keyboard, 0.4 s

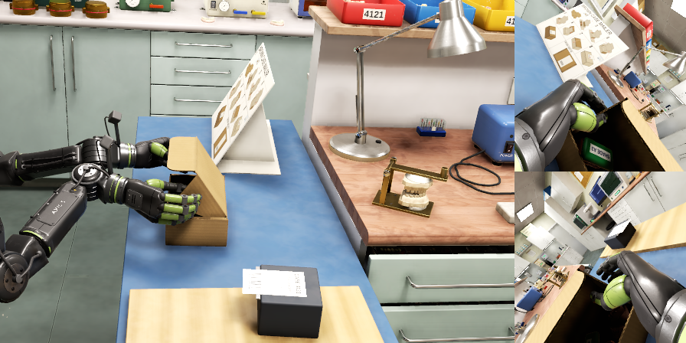R -95 653 1241, 89 12 45, 45 1 -89, 33, tips 15 24 124, 21 74 125, 4 71 125, -13 70 122, -27 70 109. L -114 660 1438, 94 13 -30, -30 1 -95, 0, tips 15 -39 123, 21 -53 125, 5 -53 124, -12 -54 120, -27 -51 109. Base. Camera 778, 3 43 90, 100 -8 0

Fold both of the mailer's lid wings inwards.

R> a36 r2 s5 q1 x1 index 0 -2 1 little 0 2 0
